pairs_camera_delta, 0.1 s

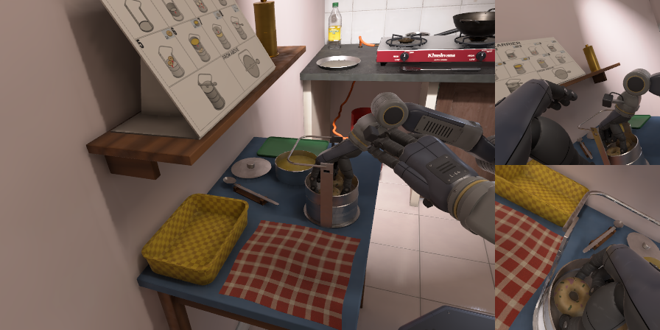R 202 67 868, -1 96 28, -93 -11 35, 33, tips 14 14 124, 15 79 126, 6 44 67, -10 41 60, -22 40 54. L 263 8 571, 2 17 99, 47 87 -15, 96, tips 15 12 123, 21 -106 124, 4 -106 125, -13 -107 122, -28 -104 102. Base. Camera 590, -10 -86 -50

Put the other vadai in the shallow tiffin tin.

R: position x=+0 y=+0 z=+0 grip=-15 thumb thumb_x=+0 thumb_y=+5 thumb_z=+0 index index_x=+1 index_y=-4 index_z=-1 middle middle_x=+0 middle_y=-1 middle_z=+0 ring ring_x=+0 ring_y=+0 ring_z=+0 little little_x=+0 little_y=+0 little_z=+0 | L: position x=+0 y=+0 z=+0 rotation rx=+0.0 ry=+0.0 rz=+0.1 | base forward=+0 left=+0 turn_left=+0.0
